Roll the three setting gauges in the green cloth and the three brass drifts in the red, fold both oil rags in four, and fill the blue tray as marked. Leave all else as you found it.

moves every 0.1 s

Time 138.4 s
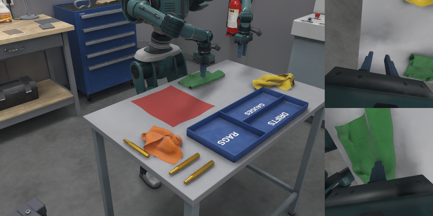C529 R549659618500600500567500426000e506578564 L607646660500600500426500433033e618570731

R501502499
R503501497
R505501495
R505502494
R505502494
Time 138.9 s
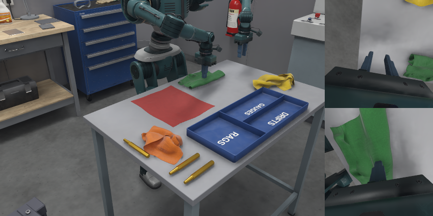C529 R551660616500600500567500426000e506578564 L607646660500600500426500433033e618570731

R505502494
R505501494
R505501495
R505502495
R505502494
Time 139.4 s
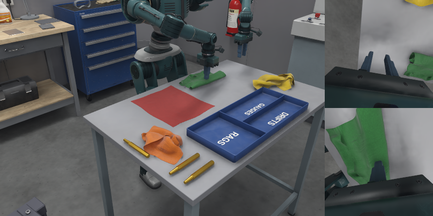C529 R553661613500600500567500426000e506578563 L607646660500600500426500433033e618570731

R505502494
R505502494
R505502494
R505501494
R505501495
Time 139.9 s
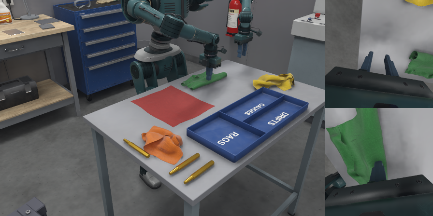C529 R556661610500600500567500426000e506578563 L607646660500600500426500433033e618570731

R505501495
R504501496
hold
hold
hold
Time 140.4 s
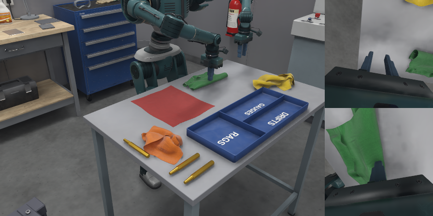C529 R557661609500600500567500426000e506578563 L607646660500600500426500433033e618570731

R500502499
R499502499
R500502498499500500500
R503502496
R505502494
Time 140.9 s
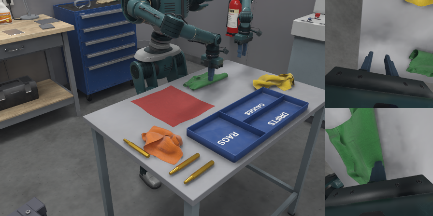C529 R558661608500600499567499426000e506578564 L607646660500600500426500433033e618570731

R505502493
R505501494
R505501493
R506501493
R506502494
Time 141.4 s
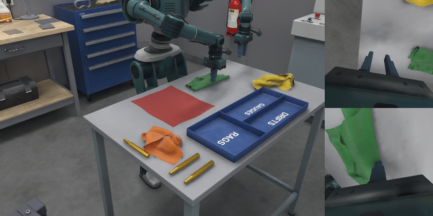C529 R561661605500600499567500426000e506578564 L607646660500600500426500433033e618570731

R505502495
hold
R500501500
hold
hold
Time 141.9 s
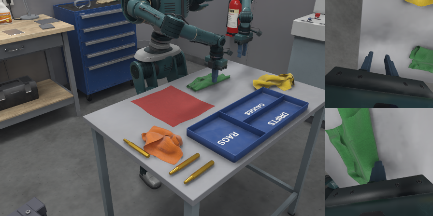C529 R562661604500600499567500426000e506578564 L607646660500600500426500433033e618570731

hold
hold
R500499500
R500497500500500500510
R500493501501500499507
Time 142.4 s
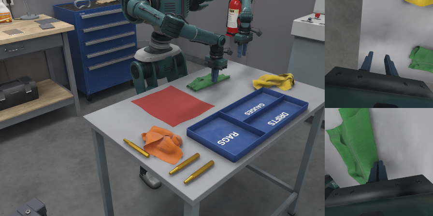C529 R562660604500600499567500426005e506578564 L607646660500600500426500433033e618570731

R499491501501500499512
R499491501
R499494501500500500525
R499496502
R498497502500500500521
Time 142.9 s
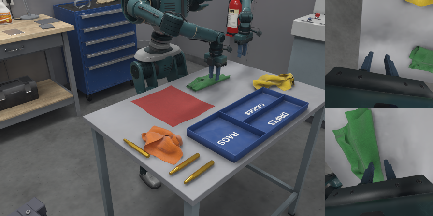C529 R561657605501600500567500426033e505576563 L607646660500600500426500433033e618570731

R497497503
R497498503500500500519
R497500503
R497500504500500501520
R495500505
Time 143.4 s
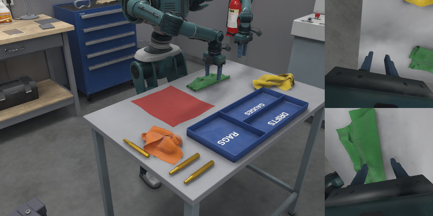C529 R560656606500600500567500426070e505575562 L607646660500600500426500433033e618570731

R495500506500500500516
R496500504
R497501503500500500504
hold
R499502501
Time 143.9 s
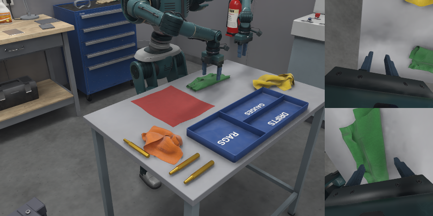C529 R558656608501600500567500426083e505576562 L607646660500600500426500433033e618570731

R500502501
hold
R500501500
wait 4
R500501501
R499503501500501500493
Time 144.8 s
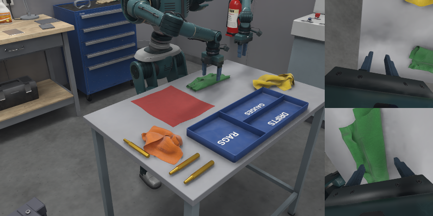C529 R558657608500600500567500426083e505576563 L607646660500600500426500433033e618570731

R499505501500502500500
R499506501500502500494
R500506501500502500500
R500506501
R500506500500501500500
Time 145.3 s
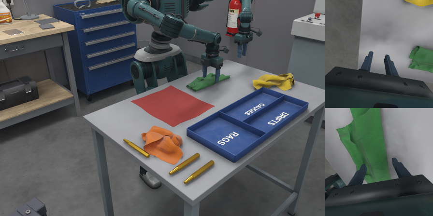C529 R558660609500600500565500424073e505578563 L607646660500600500426500433033e618570731

R500506500
R500506500
R500506500
R500505500
R500505500
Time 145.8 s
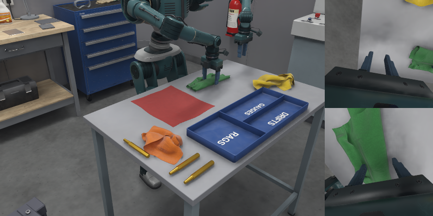C529 R558663609500600500564500424073e506580564 L607646660500600500426500433033e618570731

R500504500
hold
hold
R500500501500500500494
hold
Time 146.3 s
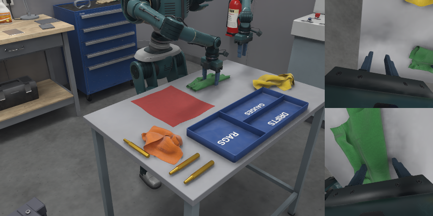C529 R558664609500600500565500424069e506580564 L607646660500600500426500433033e618570731

R500500500500500500494
hold
R500500500500500500494
hold
R500501500500500500494
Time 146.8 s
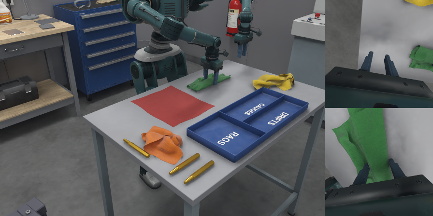C529 R558664609500600500565500424057e506580564 L607646660500600500426500433033e618570731

hold
R499501500500500500494
hold
R500501500500500501494
hold
hold
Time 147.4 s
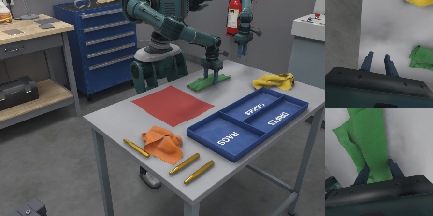C529 R558664609500600500565500424054e506580564 L607646660500600500426500433033e618570731

hold
R499500500
R499498500
R500496500
R500493500
R500489500
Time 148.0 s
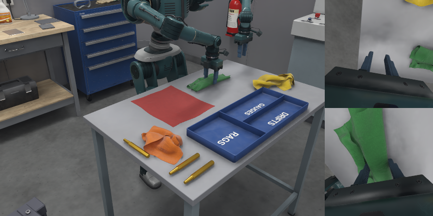C529 R558662609500600500565500424053e506579564 L607646660500600500426500433033e618570731

R499487500500500500504
R500485499500501500504
R500484499500501500504
R500487499500500500504
R500494499500500500504
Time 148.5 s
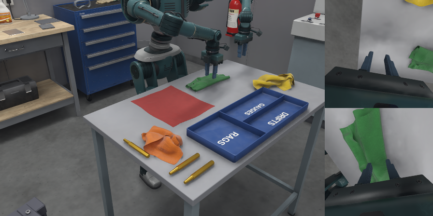C529 R557655609500600500564500423039e505575562 L607646660500600500426500433033e618570731

R500499500500500500504
R500500500500500500504
R500500500500500500504
R500500500500500500504
R500500500500500500504
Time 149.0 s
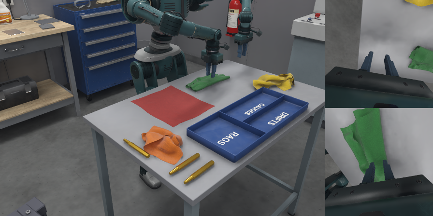C529 R557655608500600500564500423023e505575562 L607646660500600500426500433033e618570731

R500500500500500500504
R500500500500500500504
R500500500500500500504
R500500500500500500504
R500500500500500500504
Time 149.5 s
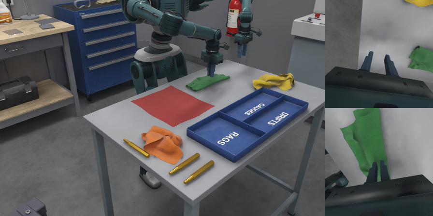C529 R557655608500600500564500423010e505575562 L607646660500600500426500433033e618570731

R500500500500500500504
R500500500500500500510
R500500501500500500510
R499500502500500500505
R497501504
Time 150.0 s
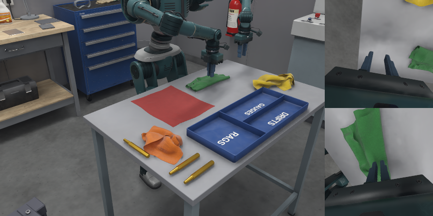C529 R557655609500600500564500423009e505575562 L607646660500600500426500433033e618570731

R496502505
R495502506
R495502506500501500491
R495503506
R495504505
